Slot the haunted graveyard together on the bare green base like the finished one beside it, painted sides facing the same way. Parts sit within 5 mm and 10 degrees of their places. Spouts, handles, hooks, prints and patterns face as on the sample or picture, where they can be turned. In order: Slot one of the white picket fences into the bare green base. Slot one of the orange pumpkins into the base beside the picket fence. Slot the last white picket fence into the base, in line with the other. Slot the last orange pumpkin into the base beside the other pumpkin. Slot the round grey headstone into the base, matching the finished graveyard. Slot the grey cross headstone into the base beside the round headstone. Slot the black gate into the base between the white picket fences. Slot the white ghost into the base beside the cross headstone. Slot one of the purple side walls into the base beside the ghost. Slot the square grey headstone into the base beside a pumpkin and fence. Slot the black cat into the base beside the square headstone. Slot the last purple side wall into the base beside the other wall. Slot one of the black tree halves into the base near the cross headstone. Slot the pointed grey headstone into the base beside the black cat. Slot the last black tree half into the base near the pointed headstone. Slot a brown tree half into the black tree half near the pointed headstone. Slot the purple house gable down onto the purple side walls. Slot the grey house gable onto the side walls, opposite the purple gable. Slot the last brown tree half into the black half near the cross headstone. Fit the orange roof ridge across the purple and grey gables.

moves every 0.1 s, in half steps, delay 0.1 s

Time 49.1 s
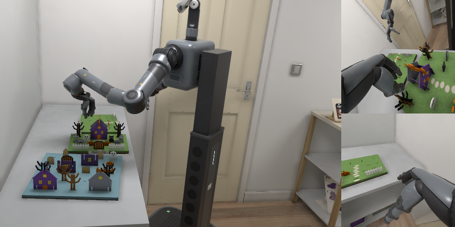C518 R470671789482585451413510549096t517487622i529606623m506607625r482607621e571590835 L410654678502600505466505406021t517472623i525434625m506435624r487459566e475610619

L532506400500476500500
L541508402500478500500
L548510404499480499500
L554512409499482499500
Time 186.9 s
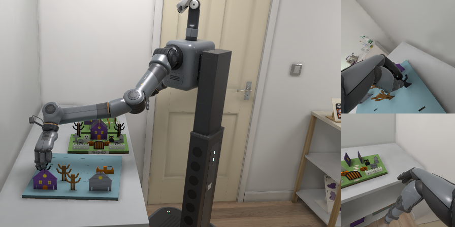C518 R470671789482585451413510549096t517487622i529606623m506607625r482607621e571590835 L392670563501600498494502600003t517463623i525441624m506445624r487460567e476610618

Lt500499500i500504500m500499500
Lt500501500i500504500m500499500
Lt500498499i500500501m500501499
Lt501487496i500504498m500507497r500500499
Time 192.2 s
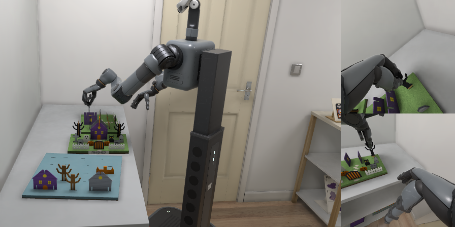C518 R470671789482585451413510549096t517487622i529606623m506607625r482607621e571590835 L392664761496600499598505520000t517459623i524445624m506447624r486457556e453620682

Le520514511
Le542528523
Le552532530
Le552528532
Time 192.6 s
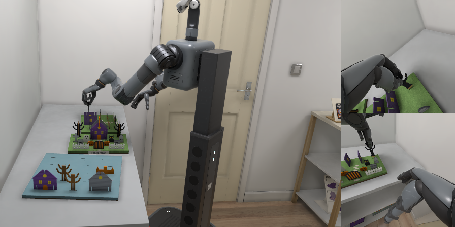C518 R470671789482585451413510549096t517487622i529606623m506607625r482607621e571590835 L392664761496600499598504520000t517459623i524445624m506447624r486457556e457623685

Le552524535
L501502499e551518537
L501502499499500499500e534510525
hold
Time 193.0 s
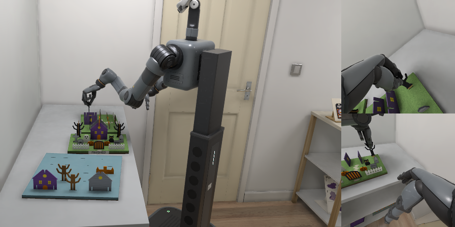C518 R470671789482585451413510549096t517487622i529606623m506607625r482607621e571590835 L392664761496600499598504520000t517459623i524445624m506447624r486457556e468628692

hold
L499500499
L500502500497506503500
L500506503492514506500e483498480
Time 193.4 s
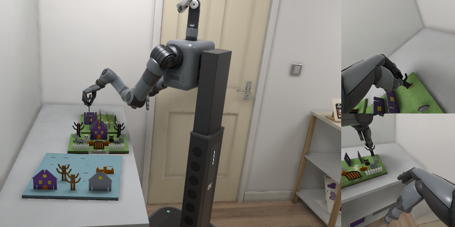C518 R470671789482585451413510549096t517487622i529606623m506607625r482607621e571590835 L392664761497600499598504520000t517459623i524445624m506447624r486457556e470629694

L500510503492514506500e476494476
L499510501e483494483
L500508500500502500500e489496492
L500508500e489498492
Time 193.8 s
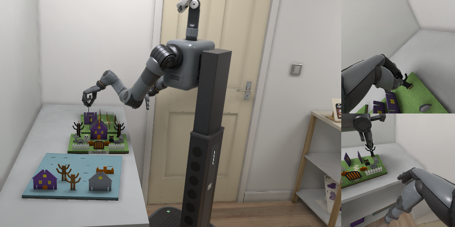C518 R470671789482585451413510549096t517487622i529606623m506607625r482607621e571590835 L392666761493600494599508512000t517459623i524445624m506447624r486457556e466628690

L500510500t503474488m500514491e489498492
L501514499e490496493
L501518499e493496493
L499520499e493498493
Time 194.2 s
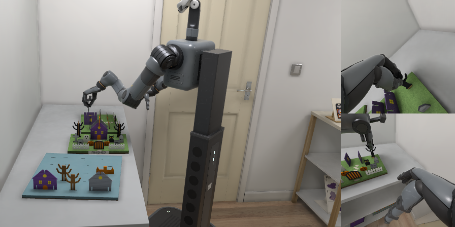C518 R470671789482585451413510549096t517487622i529606623m506607625r482607621e571590835 L392667762492600495599508511000t516459623i524445624m506447624r486457556e464627688

L497502500500500500500
hold
hold
hold
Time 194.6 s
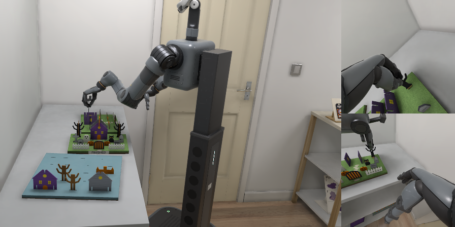C518 R470671789482585451413510549096t517487622i529606623m506607625r482607621e571590835 L391667762492600495599508511000t516459623i524445624m506447624r486457556e463627687

hold
hold
L500502500500500497500
L501500499
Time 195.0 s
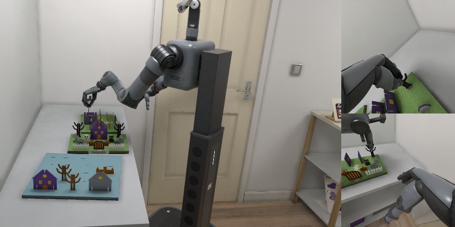C518 R470671789482585451413510549096t517487622i529606623m506607625r482607621e571590835 L392667762492600495599508511000t516459623i524445624m506447624r486457556e463627687

L501496499501498499500
L501494499e493494493
L501492499501498501500e487492490
hold
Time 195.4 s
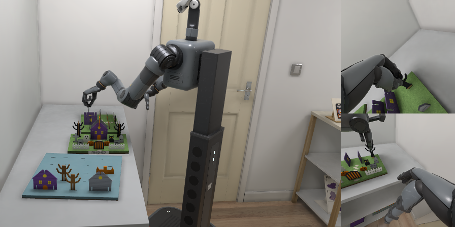C518 R470671789482585451413510549096t517487622i529606623m506607625r482607621e571590835 L392667761494600495599507512000t516460623i524445624m506448624r486457556e462626687

hold
hold
hold
L499500501501502496500
Lt505474488
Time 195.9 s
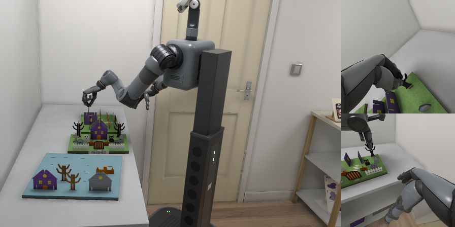C518 R470671789482585451413510549096t517487622i529606623m506607625r482607621e571590835 L392666761493600496599508513000t516460623i524445624m506448624r486457556e461626686

L499502501
L500506500501500499500
L500508500
L501510499
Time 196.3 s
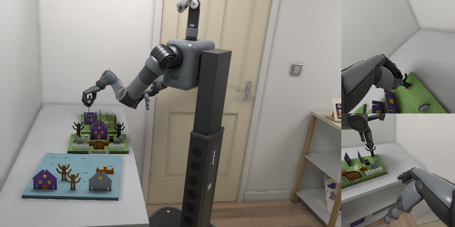C518 R470671789482585451413510549096t517487622i529606623m506607625r482607621e571590835 L392666762495600497599505512000t517460623i524445624m506448624r486457556e461626686

L501512499
L500512500
L500512500
L500512500
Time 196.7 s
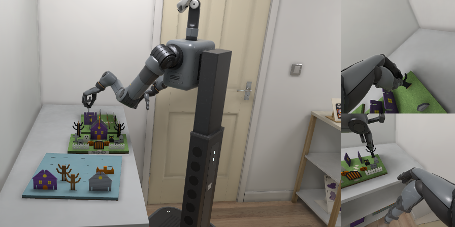C518 R470671789482585451413510549096t517487622i529606623m506607625r482607621e571590835 L392668761495600497599505512000t517460623i524445624m506448624r486457556e461626686

L500510500
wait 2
L500506500t502486495i499508497m500507497
Lt499500500i500501500m500501500
Lt500501500i500499500m500499500
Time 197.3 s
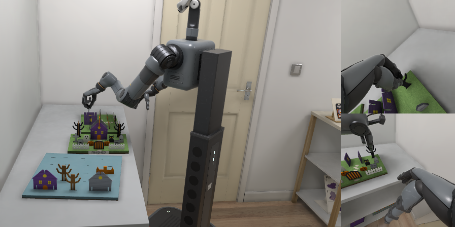C518 R470671789482585451413510549096t517487622i529606623m506607625r482607621e571590835 L392669762495600497599505512000t517460623i524445624m506447624r486457556e462626686

Lt500501500i500498500m500498500
L500502500t500501500i500498500m500498500
L500496500t500502500i500497500m500497500
L500484500t501509500i501492500m500491500r500501504
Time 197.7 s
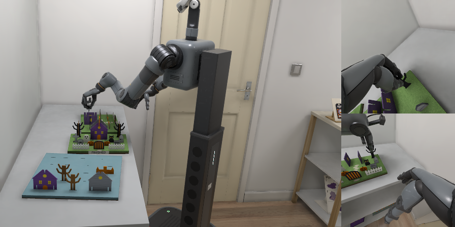C518 R470671789482585451413511549096t517487622i529606623m506607625r482607621e571590835 L392670762496600497599505512002t516462624i524443624m506445624r486457556e462626686

L500470497t501509500m500490500r500501505
L497452486t500507500r500501505
L494440466500498500500r500501505
L487446436500492500500r500501505
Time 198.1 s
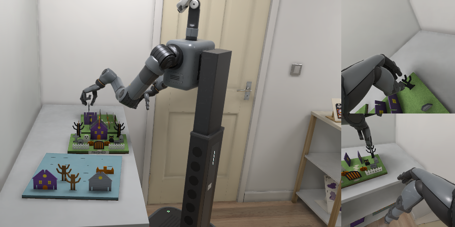C518 R470671789482585451413510549096t517487622i529606623m506607625r482607621e571590835 L391662760495600497599505512019t517471624i525435624m506435624r487459562e461626685

L483462410499484499500r500501504e497506446
L479476394499478499500e500506441
L479484391500476500500
L480490393500476500500
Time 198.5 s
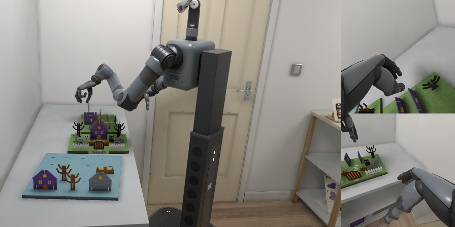C518 R470671789482585451413510549096t517487622i529606623m506607625r482607621e571590835 L388654740496600497597505525020t517472624i525435624m506435624r487460566e461627675

L480494393499476499500
L480496393499474499500
L480496393500474500500e511500452
L480498390500474500500e510498450
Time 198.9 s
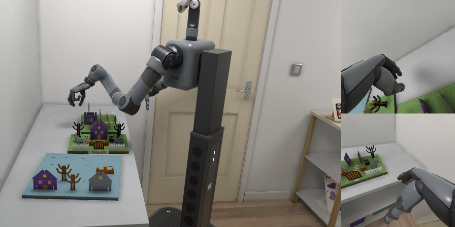C518 R470671789482585451413510549096t517487622i529606623m506607625r482607621e571590835 L384653719497600496592504540020t517472624i525435624m506435624r487460566e464629664

L481498391500476500500e513498453
L484498391500476500500e516498459
L487496391500474500500e517496460
L493498391499474499500e517496460
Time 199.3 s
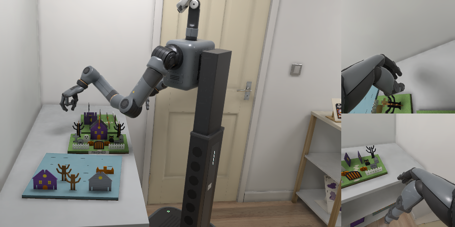C518 R470671789482585451413510549096t517487622i529606623m506607625r482607621e571590835 L380652692498600497581504559020t517472624i525435624m506435624r487460566e468629653

L497498390497476500500
L501498391500476500500
L504498391500474500500
L510500391500474500500
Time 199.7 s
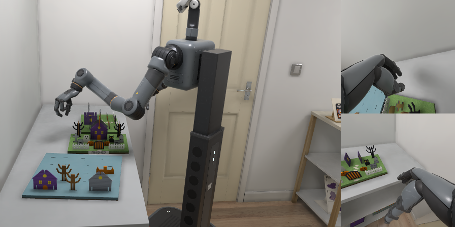C518 R470671789482585451413511549096t517487622i529606623m506607625r482607621e571590835 L380652671499600496570503571020t517472624i525435624m506435624r487460566e472628645

L513500391500476500500e525494463
L517498393499476501500e525492463
L520498392499474501500e527492467
L524500394500474500500
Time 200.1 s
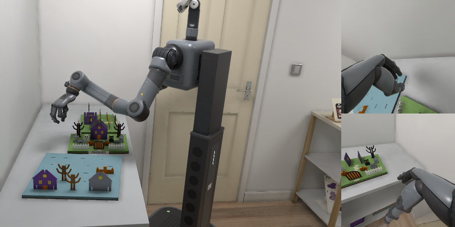C518 R470671789482585451413510549096t517487622i529606623m506607625r482607621e571590835 L383652644499600496553503584020t517472624i525435624m506435624r487460566e478627637

L528500395500476500500
L534502395499476499500
L537502395499474499500
L538502397500474500500e528492475
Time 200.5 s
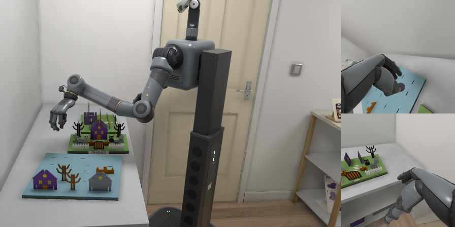C518 R470671789482585451413510549096t517487622i529606623m506607625r482607621e571590835 L390652621500600497537503593020t517472624i525435624m506435624r487460566e485626632

L539500398500476500500
L539500398500476500500
L541500400500474500500
L541502400500474500500
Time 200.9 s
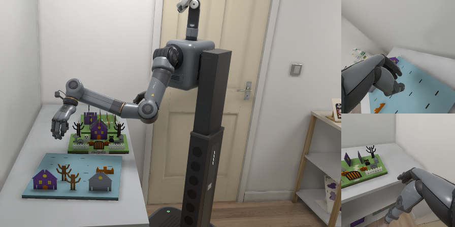C518 R470671789482585451413510549096t517487622i529606623m506607625r482607621e571590835 L399652599501600498518502598020t517472624i525435624m506435624r487460566e491624627

L539504398500476500500e516486479
L539512398499476501500e514484477
L538518402499478501500
L532532419499486499500
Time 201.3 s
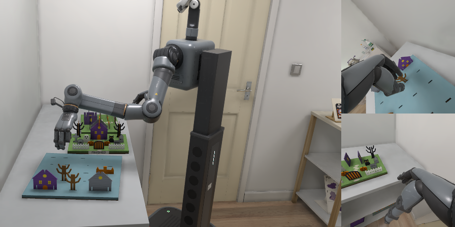C518 R470671789482585451413510549096t517487622i529606623m506607625r482607621e571590835 L408654577501600498500502600020t517472624i525435624m506435624r487460566e494622623

L524542439499494499500
L514542466
L506532489
L501516499
